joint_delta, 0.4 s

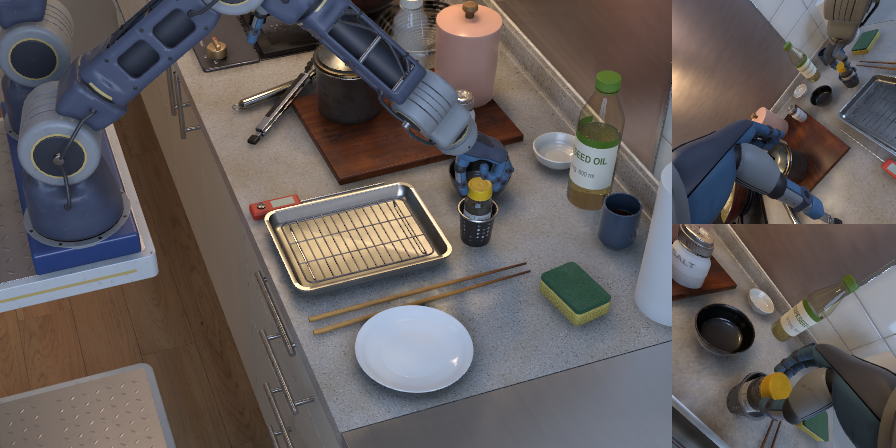R joints 11 42 -12 92 62 21 -72, 801 -296 108, 0 0 -100, 100 0 0, 33, tips 13 15 104, 20 60 105, 5 62 105, -8 35 49. L joints -11 -4 20 125 -35 31 57, 567 -43 286, 0 0 -100, -100 0 0, 81, tips 13 10 103, 18 -89 104, 3 -89 105, -11 -90 102. Torso joints 605. Camera 157 -1512 1192, 24 72 -65, 95 -33 -1

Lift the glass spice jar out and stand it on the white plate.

R498499497499497502504485t500505499i500498500m500497499r500500500
